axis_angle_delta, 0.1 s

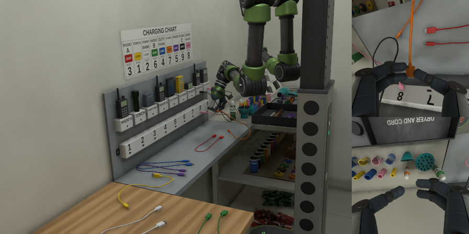R 338 -489 218, 23 1 -97, 0 100 1, 21, tips 0 -19 129, 12 19 131, -12 19 131. L 393 -72 130, 20 -21 -96, 27 95 -15, 11, tips 0 14 129, 12 -15 130, -12 -13 131. Base. Camera -357 1669 646, 48 -83 -27, -87 -48 -6

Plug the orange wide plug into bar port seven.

right position: 0.0 0.0 0.0; gripper: 2.1; thumb: 0.0 0.0 0.0; index: 0.0 0.0 0.0; middle: 0.0 0.0 0.0
left position: 5.2 2.7 -3.0; rotation: -0.16 -0.15 0.98 9.7; gripper: 0.0; thumb: 0.0 -0.7 -0.3; index: 0.0 0.7 -0.4; middle: 0.0 0.5 -0.3
